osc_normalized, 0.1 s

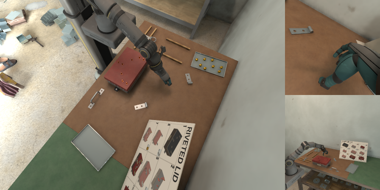R 600 -183 34, 5 19 -98, 90 -43 -3, 42, tips 13 1 102, 13 75 99, 5 37 62. Base. Camera 677 -535 702, -19 29 -94, 85 52 -1

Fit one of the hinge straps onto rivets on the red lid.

[-0.010, -0.100, -0.002, -0.033, 0.004, -0.051, 0.08, 0.005, 0.018, -0.021, 0.005, -0.014, -0.016, 0.000, 0.000, 0.000, 0.000, 0.000, 0.000]
